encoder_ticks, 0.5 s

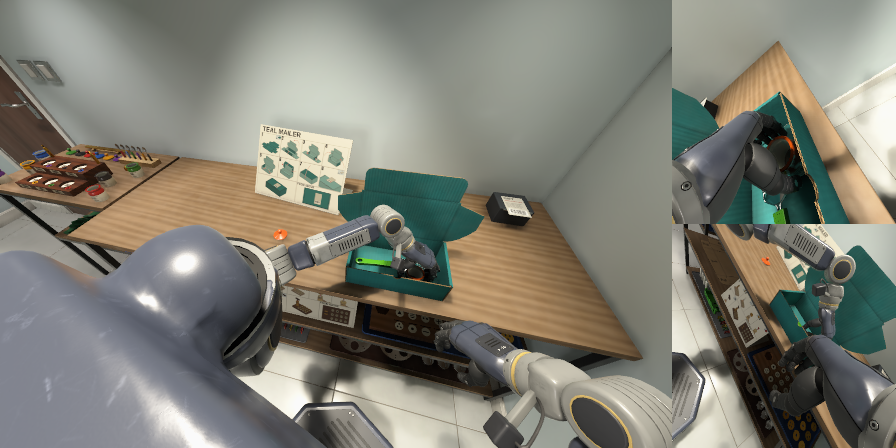R joints 22 21 -46 126 38 -103 -16, 338 -25 141, 0 0 -100, 44 90 0, 40, tips 15 20 124, 21 75 125, 4 74 125, -13 75 121, -27 77 110. L joints 47 47 -71 85 63 -67 -31, 528 139 46, 1 -1 -100, -58 81 -1, 64, tips 15 -7 124, 21 -86 125, 4 -86 126, -12 -87 122, -27 -89 109. Torso joints 575. Base. Head 43 45. Camera 93 57 640, 52 49 -70, 69 -73 0
2297,2289,1525,3480,2480,871,1864,40,15,20,124,21,75,125,4,74,125,-13,75,121,-27,77,110,2585,2582,1241,3012,2764,1286,1694,64,15,-7,124,21,-86,125,4,-86,126,-12,-87,122,-27,-89,109,575,0,0,2048,2541,2556

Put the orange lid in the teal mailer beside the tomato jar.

2298,2287,1524,3480,2479,872,1862,40,15,19,124,21,75,125,4,74,125,-13,75,121,-27,77,110,2573,2653,1274,3058,2804,1226,1757,64,15,-7,124,21,-86,125,4,-86,126,-12,-87,122,-27,-89,109,576,0,0,2048,2540,2556
